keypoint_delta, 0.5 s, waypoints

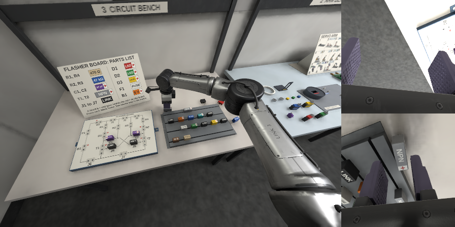R -22 499 465, 0 100 0, -5 0 100, 34. L -564 295 66, 0 100 0, 43 0 90, 94. Base. Head -25 52. Camera 559, 0 79 62, 100 0 0

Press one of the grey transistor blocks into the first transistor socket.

R505509503500501500501501500 L500500500 B500500500
